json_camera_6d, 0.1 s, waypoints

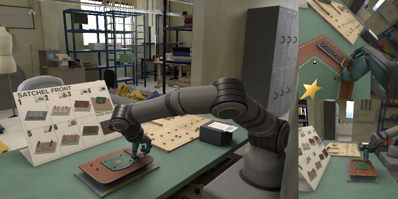R -29 212 843, -7 95 31, 72 -16 67, 16, tips 13 19 91, 14 57 92, 5 38 52. Base. Camera 450, -1 -97 -24
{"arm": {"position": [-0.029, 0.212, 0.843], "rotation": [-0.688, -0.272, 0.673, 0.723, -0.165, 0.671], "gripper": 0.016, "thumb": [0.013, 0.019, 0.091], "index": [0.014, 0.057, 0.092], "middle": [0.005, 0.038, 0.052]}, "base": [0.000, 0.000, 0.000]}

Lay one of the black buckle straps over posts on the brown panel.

{"arm": {"position": [-0.027, 0.212, 0.845], "rotation": [-0.688, -0.268, 0.674, 0.722, -0.165, 0.672], "gripper": 0.000, "thumb": [0.014, 0.027, 0.088], "index": [0.016, 0.047, 0.087], "middle": [0.005, 0.037, 0.053]}, "base": [0.000, 0.001, 0.000]}
